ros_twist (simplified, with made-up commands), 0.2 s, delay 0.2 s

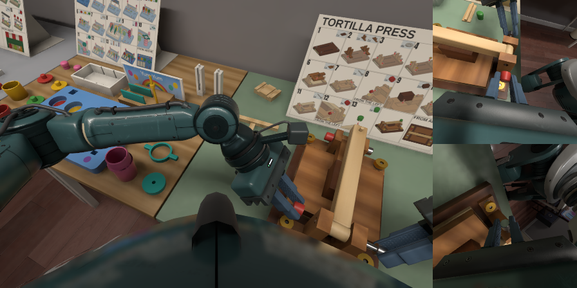R 186 -274 123, -15 62 -77, -76 42 49, 19. L 258 -137 138, -37 -65 -67, -87 49 1, 21. Base. Head 0 51. Camera 105 0 499, 63 0 -78, 0 -100 0

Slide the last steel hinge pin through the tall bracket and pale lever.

right_twist: {linear: {x: 0.023, y: 0.040, z: 0.000}, angular: {x: 0.00, y: 0.00, z: 0.00}}
right_gripper: {position: 0.000}
left_twist: {linear: {x: 0.000, y: 0.000, z: 0.000}, angular: {x: 0.00, y: 0.00, z: 0.00}}
left_gripper: {position: 0.000}
cmd_vel: {linear: {x: 0.000, y: 0.000}, angular: {z: 0.00}}
head: {pan: 0.00, tilt: 0.00}
